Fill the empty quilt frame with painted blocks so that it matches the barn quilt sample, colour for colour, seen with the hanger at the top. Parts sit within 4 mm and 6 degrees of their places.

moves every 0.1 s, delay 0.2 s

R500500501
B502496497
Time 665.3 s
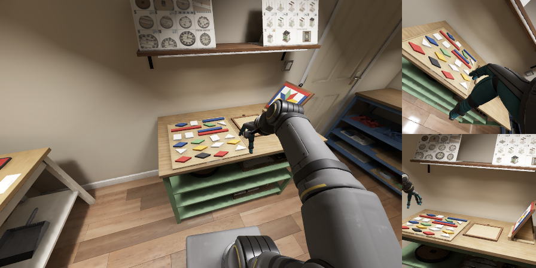C540 R546589348500600500488500599081t513490603i518589604m503590605e538551246

B506485490
B512470481
B517457474
B520449469
B520447467
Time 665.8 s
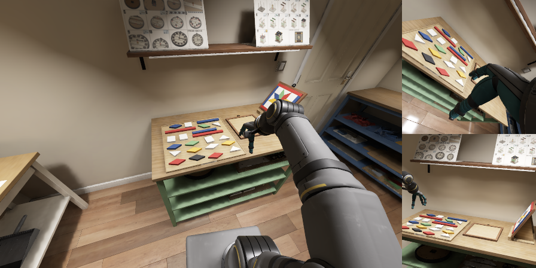C539 R553594351500600500490500600081t513490603i518589604m503590605e543556249

B519451468
B516459473
B511471482
B505486492
hold
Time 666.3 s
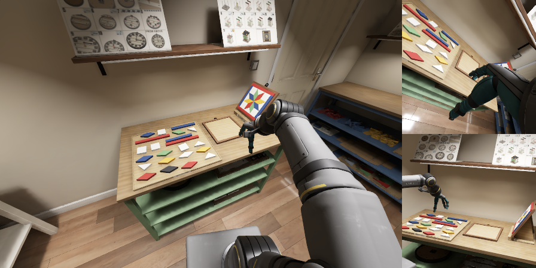C540 R546592345500600500488500599081t513490603i518589604m503590605e537554242

hold
hold
hold
hold
hold
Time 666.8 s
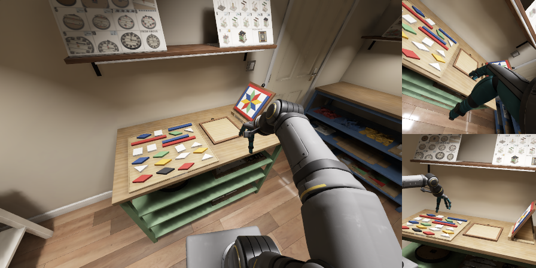C540 R544591344500600500488500599081t513490603i518589604m503590605e536553242

B501499501
B507493505
B515486510
B523478516
B531471521
B538464526
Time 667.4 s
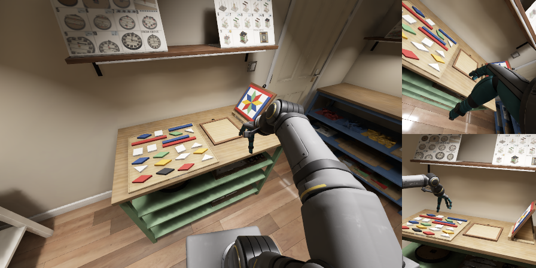C539 R546590351500600500486500599081t513490603i518589604m503590605e542552251

B543460530
B547457533
B550455534
B551453535
B550454535
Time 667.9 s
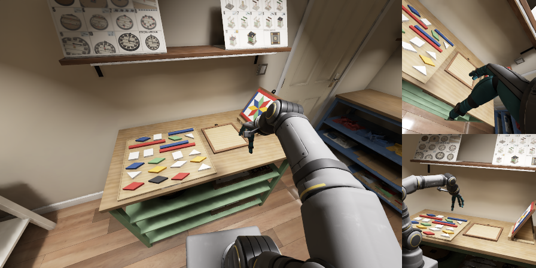C540 R546592345500600500486500599081t513490603i518589604m503590605e540554243

B547456533
B543460530
B538465526
B531471522
B523478516
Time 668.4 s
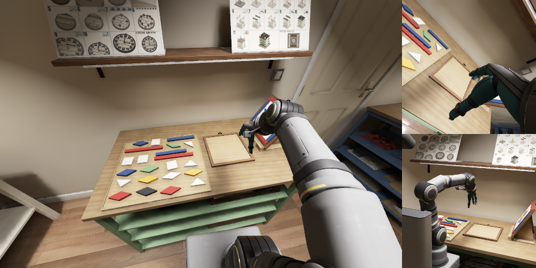C540 R545589350500600500485500599081t513490603i518589604m503590605e540551247

B515485511
B507493505
hold
hold
hold
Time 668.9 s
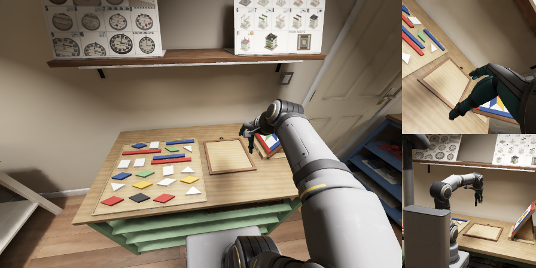C540 R542593343500600500488500599081t513490603i518589604m503590605e534555241

hold
hold
hold
Ri501500500
Ri502500500m501500500
Rm502500500
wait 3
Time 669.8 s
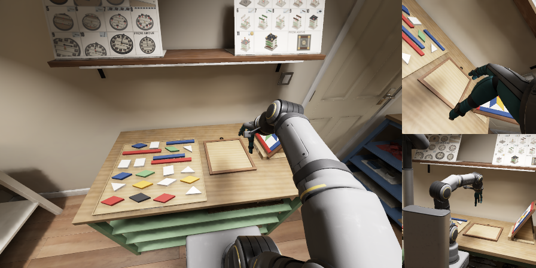C540 R543592347500600500487500599081t513490603i520589604m505590605e537554245

hold
R496503502t500502501i500495501m500498500
R491507502500501500500t500507501i500490501m500492500
R479515504500502500500t500512501i500486501m500488500
R466523505500504500500t500512501i500488500m500488500
R449533505500506500500i500491500m500488500
R435542503500507500500t500505499i500496500m500495500
R423548499500508500500t500503498i500498500m500495500
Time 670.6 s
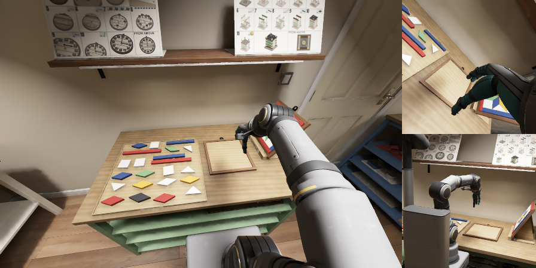C540 R538595348500600500489500599064t513500606i520575606m505578605e537554245

R416552495500508500500t500498500m500499500
R412554489500509501500t500506500i500494499m500493499
R410555483500509501500t500501500i500499500m500498500
R409555475500509501500t500502499
R412554470500508501500t500500499i500501500m500500501
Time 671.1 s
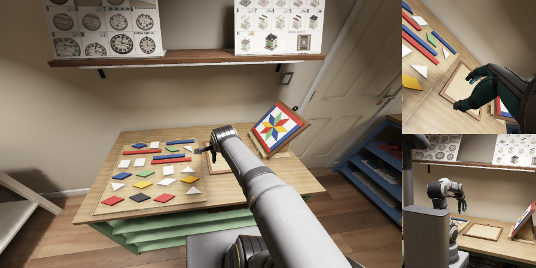C540 R509614348501600500500500600052t513505605i520569605m505570605e531554247

R427544471501506501500t500502500i500501500m500501500
R446533475500505502500e497496535
R461523479500503502500e512496549
R468518482500503502500e526499571
R470516484501503502500e524506580
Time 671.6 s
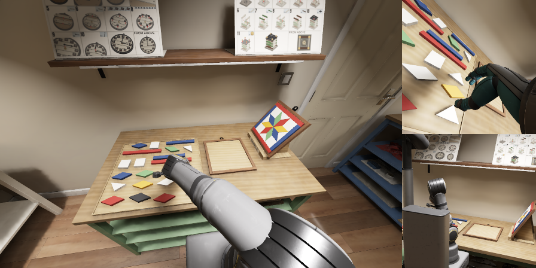C540 R478633337502600500510500599048t513508605i520569605m505569605e524552257

R467517484501503502500
R462521478501504502500
R463525475501504500500
R470522478
R481516484500502500500
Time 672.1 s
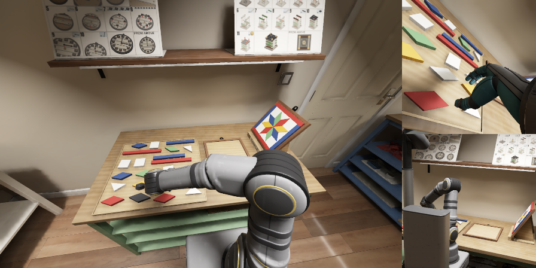C540 R468638330500600500516500599048t513509605i520569605m505570605e532552284

hold
hold
hold
R500500500500500500500
hold
